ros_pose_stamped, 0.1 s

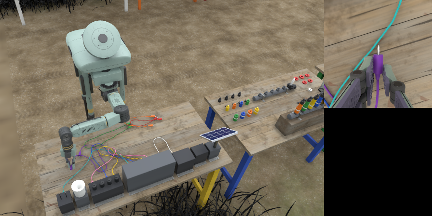R 663 -394 904, 20 -6 -98, -31 -95 0, 14. Base. Camera 1718 -379 2399, -62 35 -71, 42 90 7
pose: {position: {x: 0.6627, y: -0.3935, z: 0.9042}, orientation: {x: 0.982, y: -0.154, z: 0.104, w: 0.015}}
gripper: {position: 0.0137}
base: {forward: 0.0000, left: 0.0000, turn_left: 0.000}

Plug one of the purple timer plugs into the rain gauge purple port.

pose: {position: {x: 0.7137, y: -0.3874, z: 0.8982}, orientation: {x: 0.993, y: -0.033, z: 0.110, w: 0.002}}
gripper: {position: 0.0000}
